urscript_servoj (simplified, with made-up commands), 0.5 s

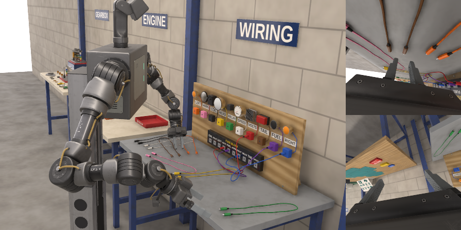R joints -18 37 33 115 -58 -20 52, 448 -474 233, 80 22 -57, -27 96 0, 110. L joints -17 72 -30 78 -34 32 9, 262 526 55, 23 -60 -76, 93 36 0, 30. Torso joints 936. Base. Camera 479 -1631 865, -12 96 -27, 99 13 3
right: servoj([-0.3224, 0.6453, 0.5776, 2.0020, -1.0120, -0.3421, 0.9029])
right: rq_move(0)
left: servoj([-0.2918, 1.2649, -0.5302, 1.3578, -0.6001, 0.5611, 0.1561])
left: rq_move(186)
set_torso([0.936])
set_base([0.000, 0.000, 0.0000])

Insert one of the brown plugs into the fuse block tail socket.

left: servoj([-0.1849, 1.1761, -0.6040, 1.2297, -0.6510, 0.5620, 0.0952])
set_base([0.000, 0.000, 0.0001])
